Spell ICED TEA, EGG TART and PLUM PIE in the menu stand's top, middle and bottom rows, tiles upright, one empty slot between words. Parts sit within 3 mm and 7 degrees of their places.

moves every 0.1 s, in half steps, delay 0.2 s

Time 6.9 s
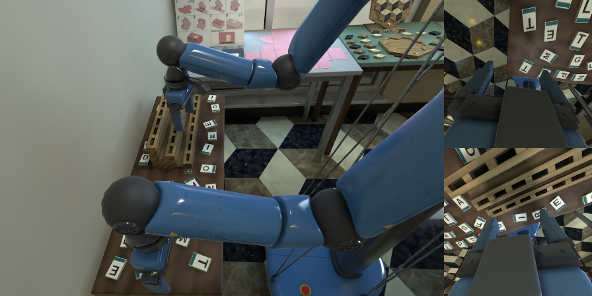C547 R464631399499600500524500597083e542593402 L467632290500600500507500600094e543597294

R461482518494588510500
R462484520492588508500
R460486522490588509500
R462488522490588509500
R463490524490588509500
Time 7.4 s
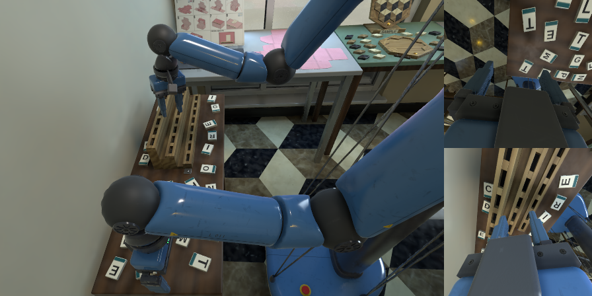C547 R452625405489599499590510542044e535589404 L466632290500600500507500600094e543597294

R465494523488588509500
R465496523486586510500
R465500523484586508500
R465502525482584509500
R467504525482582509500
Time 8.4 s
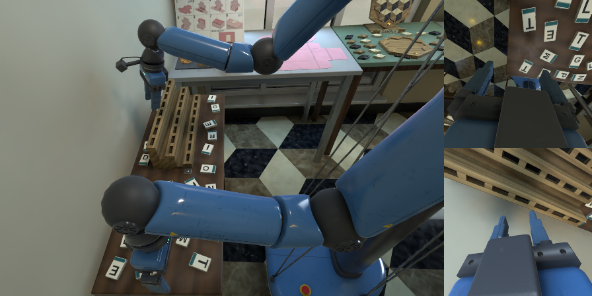C547 R434625416475597500549513414044e527584409 L466632290500600500507500600094e543597294

R502500500
L500498500500500500460
R510504499503492503500 L496498507500498500460
R524514496506480507500 L487496522500494502460
R549528492513464511500 L476494543499488502500
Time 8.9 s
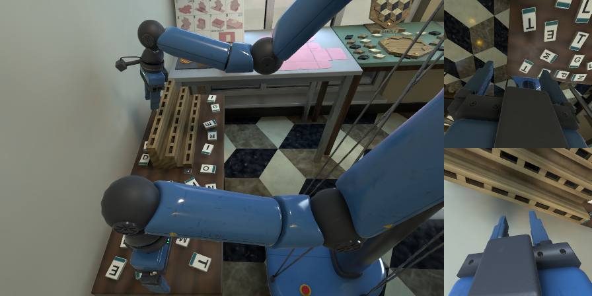C547 R434625416474597500548513413044e527584409 L466632290500600500506500600094e543597294

R579540486520446513500 L464490569499482504461
R603546482523436511500 L458486587499478504500
R613544482523436509500 L460484595499478504500
R619542480524438504500 L463484596500478506500
R620540478523440500500 L468484595501478506500
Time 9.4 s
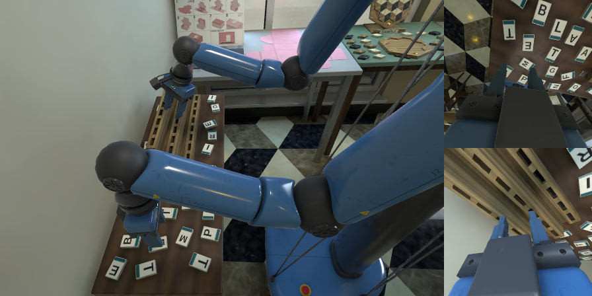C547 R451633413465594502575529441044e549596406 L459630304498600499493501600044e536594299

R622538477522442497500 L478486578501484506500
R623536479521444495500 L488492550501490504500
R623534481518444491500 L494496526500494502500
R626532483518446489500
R626532484517446487500 L500498500
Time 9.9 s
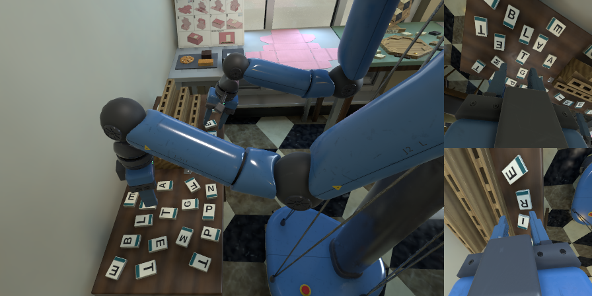C547 R488645407465593501593535504044e584603403 L451627327494600498476501597044e530589308

R627532486515446486500
R627536488513446484500
R626538491512448482500
R622542492512450482500
R620550494510452481500
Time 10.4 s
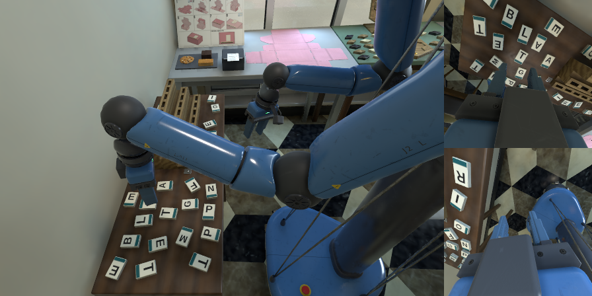C547 R523654403477597499581520555044e614597403 L451627328493600498475500597044e529589309

R611562497506460482500
R597574498502468485500
R570568501502478491500
R539550500501490496500
R518528499
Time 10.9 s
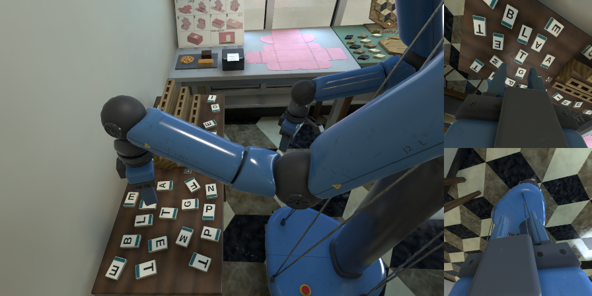C547 R553671402492600500556505583044e633588405 L451627328493600498475500597044e529589309

R504510501
R500502500
hold
hold
B502496498
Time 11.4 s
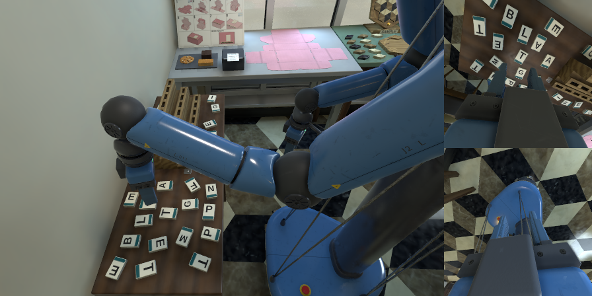C547 R557677402493600500554504584044e634587405 L451627328493600498475500597044e529589309

B506487493
L499500504 B512474487
B517462482
B520453477
B522448474
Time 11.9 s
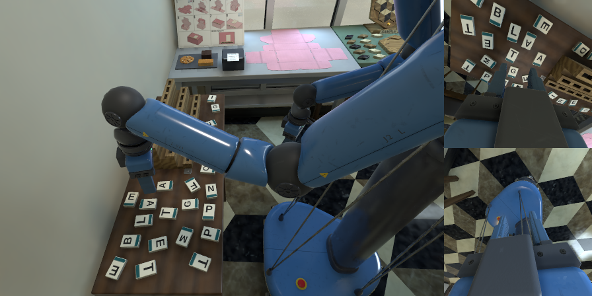C547 R556676408493600501556504583044e633587410 L449626335493600499477500597044e526589316

L500498506500500500500 B523446473
B523447474
B520453477
B517461481
B512472485
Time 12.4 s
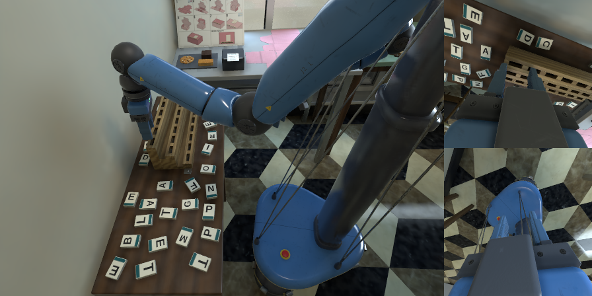C547 R552677446493600500564504577044e630587436 L437627386493600499488500599044e514589353

B507484491
hold
hold
hold
hold
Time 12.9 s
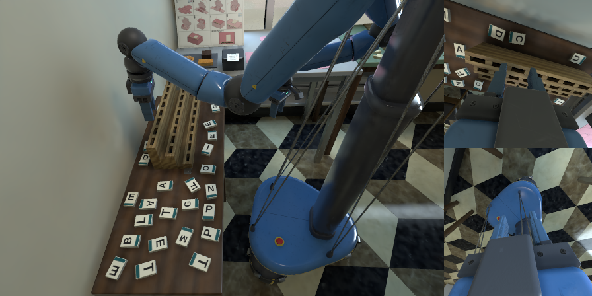C547 R552677459493600500567504574044e629587448 L435627403493600499491501600044e509589370

hold
hold
hold
L501500497
hold
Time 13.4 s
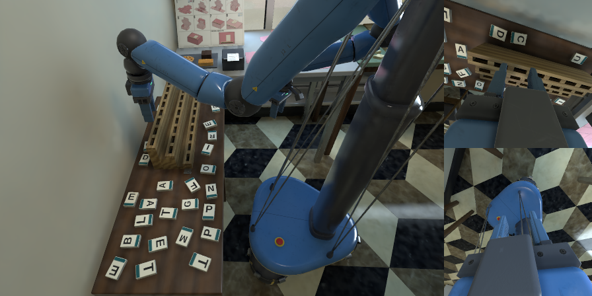C547 R552677458493600501567504574044e629587448 L435627402493600499491500600044e509589370

hold
E507500
E528501
E556501
E575501
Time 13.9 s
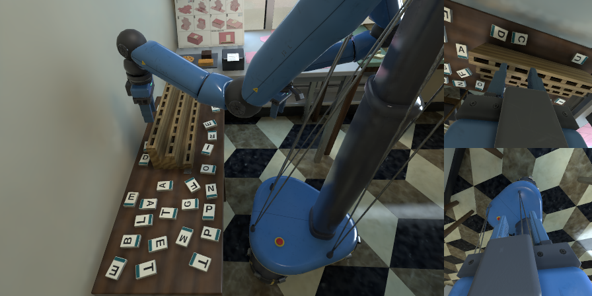C547 R552676458493600501567504574044e629587448 L435627401493600500491500600044e510589370

E574501
E551501
hold
hold
hold
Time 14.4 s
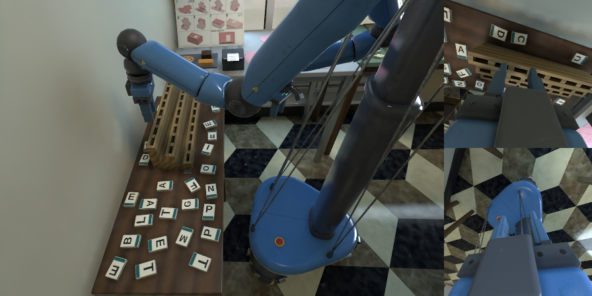C547 R552676458493600501567504574044e629587448 L435627402493600499491500600044e509589370

hold
hold
hold
L490490498500500500509
L478478499
L462466496
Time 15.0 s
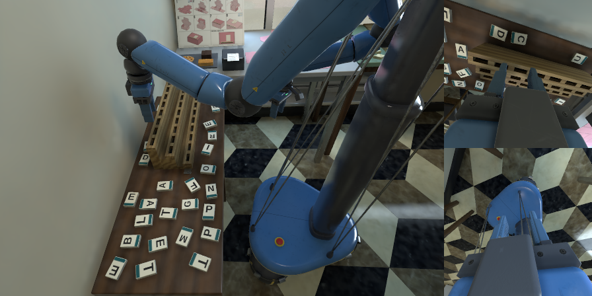C547 R552676458493600501567504574044e629587448 L435627402493600499491500600044e509589370

L452464494
L460482496
L478504497
L492508496
hold
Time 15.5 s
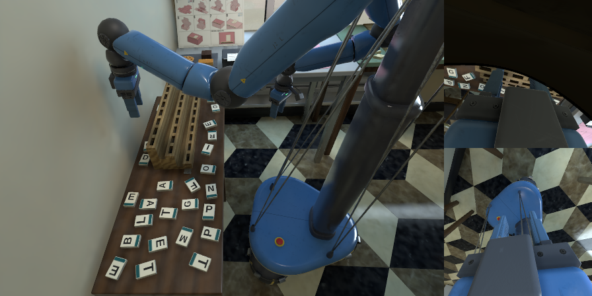C547 R552677458493600501567504574044e629587448 L425620401493600499492500600053e501583371

hold
hold
hold
L500500500500498500500
L500490500500498500491
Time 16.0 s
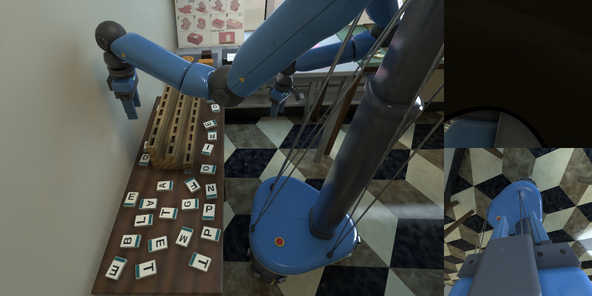C547 R552676458493600501567504574044e629587448 L424621400493600499491500600053e500582371

L500472500
L497458488500508502500
L496454464500520506500
L501474432498536506500
L512508399494550504500
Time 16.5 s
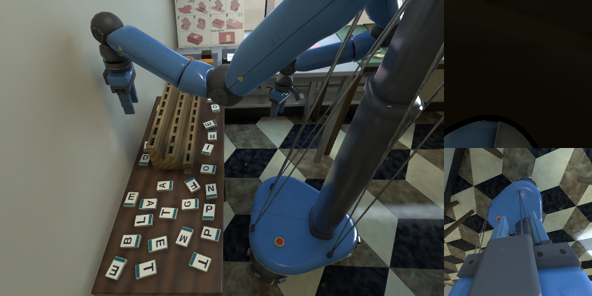C547 R552677458493600501567504574044e629587448 L424616399492600500493500600047e499582371

L523530381492558502500
L527536377492560500500
L525536379490562496500
L523536381490562494500
L521536381492562494500
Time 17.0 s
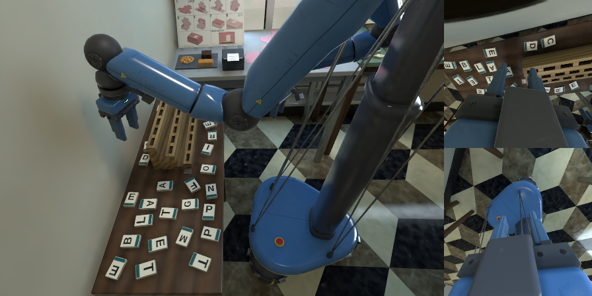C547 R552676458493600501567504574044e629587448 L428617372488599500539504592044e507590358

L515538379492564492500
L507540378492564492500
L497540378496564492500
L487540378498564492500
L481540381498562494500
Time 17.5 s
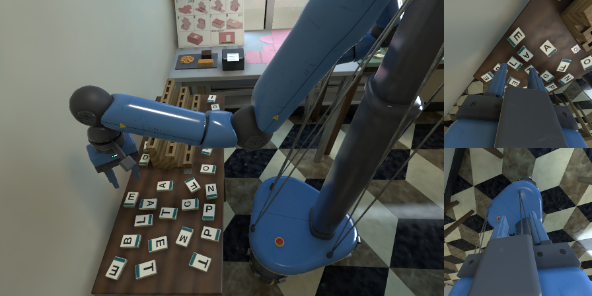C547 R552676458493600501567504574044e629587448 L432629335495600499588505547044e512593346

L477538383498562496500
L475536381498560498500
L479546393500554498500
L486564419500542498500
L494566450498526500500
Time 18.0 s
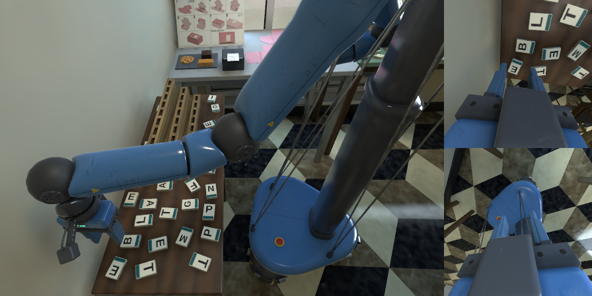C547 R552676458493600501567504574044e629587448 L428639305499600500600501496044e503586332

L497554480498510502500
L498534498
hold
hold
hold
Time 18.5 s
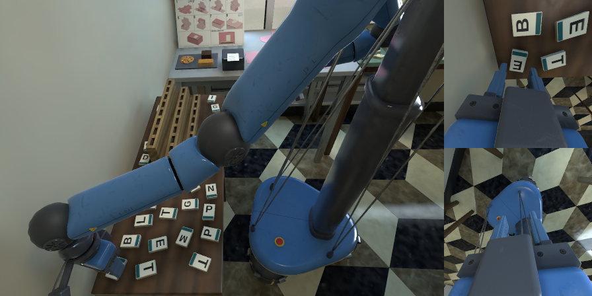C547 R552676458493600501567504574044e629587448 L426655293500600500597500475044e498579325

hold
hold
hold
L498500502
hold
hold
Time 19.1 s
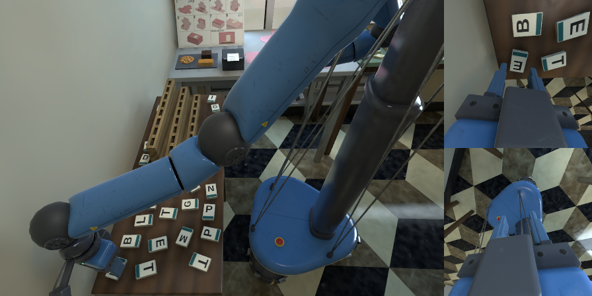C547 R552676458493600501567504574044e629587448 L426654293500600500597500475044e498579325

hold
L500514498
L500526498
L500528498
L498526498
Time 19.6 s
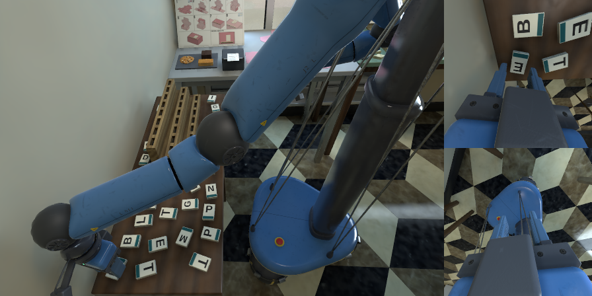C547 R552676458493600501567504574044e629587448 L426656293500600500597500475044e497579325

L500518500
L500506500500500500472
L500502500
hold
hold
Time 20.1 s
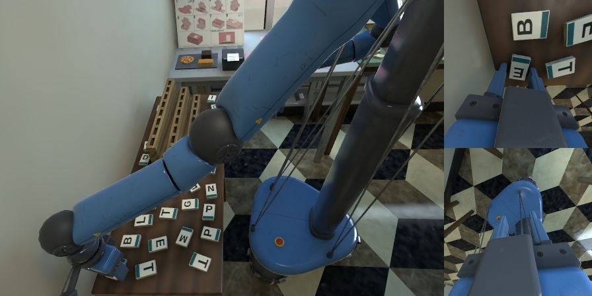C547 R552676458493600501567504574044e629587448 L426662293500600500597500475044e495576324

hold
hold
L500498502
L498488508496504502500
L497478518490508504500
L500476542482516509500
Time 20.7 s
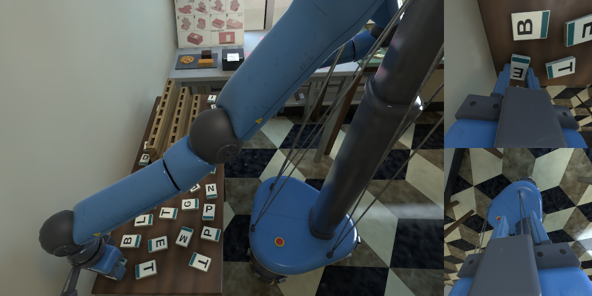C547 R552676458493600501567504574044e629587448 L426662293500600500597500475031e495576324

L501478564475524513500
L507476578469528517500
L518470587465530522500
L528462593463532526500
L536448594461534530500
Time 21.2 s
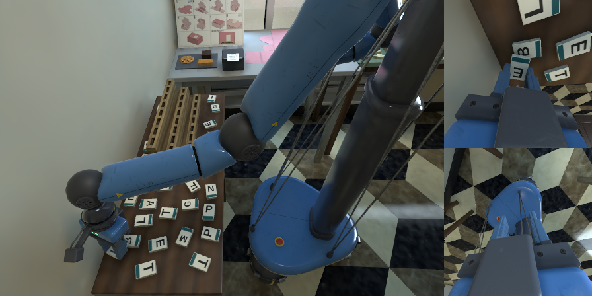C547 R552676458493600501567504574044e629587448 L426655306488598482591503458031e510591338

L542434594460536536500
L544426594460540540500
L542420596462542544500
L533422605466546548500
L525430615468554549500
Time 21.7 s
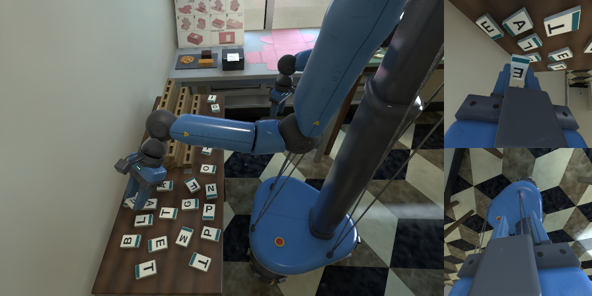C547 R552677458493600501567504574044e629587448 L436640332451577459570507429031e544602350

L522452627472558545500
L522478635478562541500
L528512629483558531500
L531542611489550521500
L523552571495534512500
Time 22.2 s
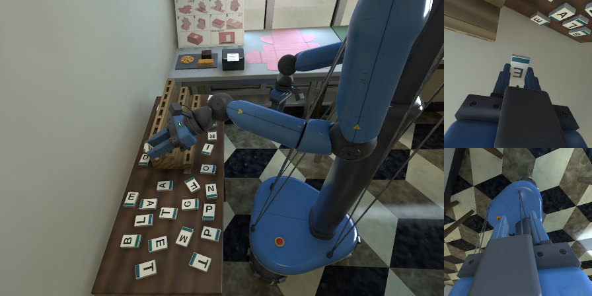C547 R552676458493600501567504574044e629587448 L444624364409536479524504403031e569601342

L511548530498516504500
L502532508
hold
hold
hold
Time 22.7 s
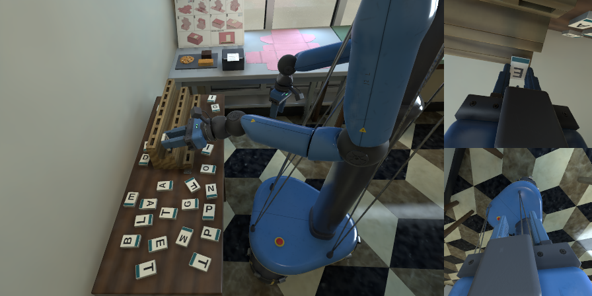C547 R552676458493600501567504574044e629587448 L449635380403526501499500400031e571601339

L502502498500500510500
L506504498501500522500
L508504500499500526500
L506504502499500524500
L504502502501500522500
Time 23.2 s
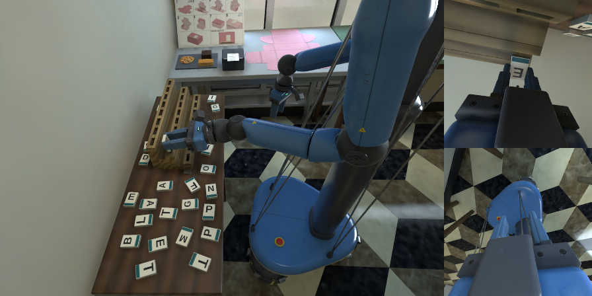C547 R552676458493600501567504574044e629587448 L449635380402518501499500400031e571601338

L504502500501500518500
L504508500500500510500
L502512500500500504500
L500514500
L498514500
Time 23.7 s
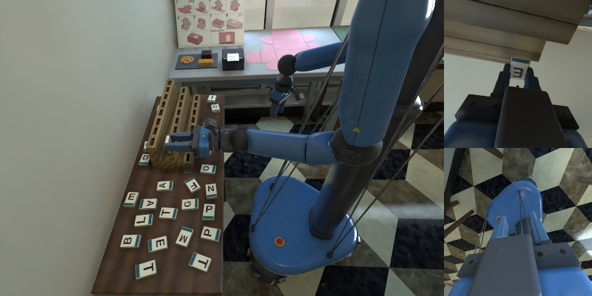C547 R552676458493600501567504574044e629587448 L450637380400501501499500400031e568601339

L500514500
L500510500
hold
L500502500
hold
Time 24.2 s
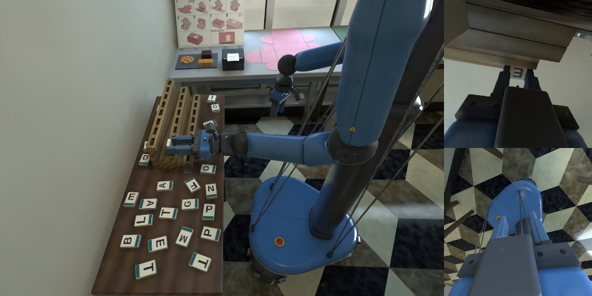C547 R552676458493600501567504574044e629587448 L450640380400500501499500400031e567601341

hold
L500502500500500500510
L500502500500500500506
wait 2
L508496500
L524486499
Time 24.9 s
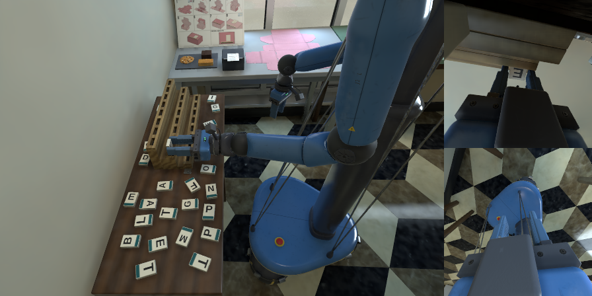C547 R552677458493600501567504574044e629587448 L450641380400499501499500400037e567602341

L529472479512490499500
L521456441532470501500
L506456410548452502507
L487472390560440503500
L481488385566434503500
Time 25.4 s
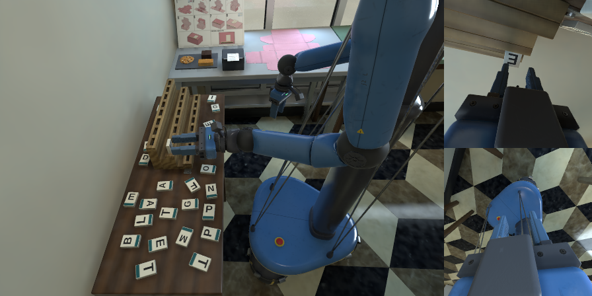C547 R552676458493600501567504574044e629587448 L455636377400500495505507400037e571600336

L487504388566432503500
L499516396566432503500
L512528405566432503500
L521536421566432503500
L523542437564430503500
